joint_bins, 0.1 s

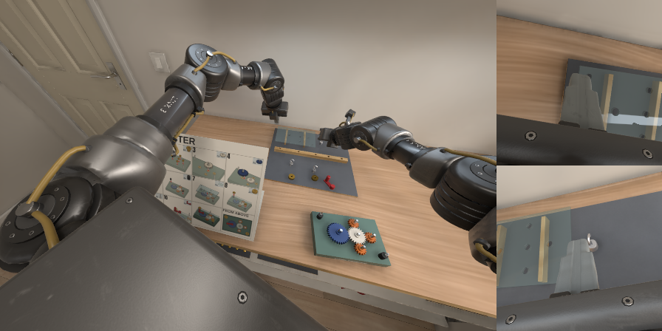R joints 88 -5 -108 47 -29 -12 -60, 790 79 920, 67 38 -63, 43 -90 -9, 0. L joints 100 23 -122 56 -48 4 -33, 783 314 921, 49 2 -87, 26 -96 12, 0. Torso joints 697. Base. Head 33 49. Camera 115 43 1390, 55 36 -75, 55 -83 0

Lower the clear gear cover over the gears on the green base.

126 126 127 123 130 129 127 0 126 128 128 127 130 127 128 1 128 128 128 128 128 128
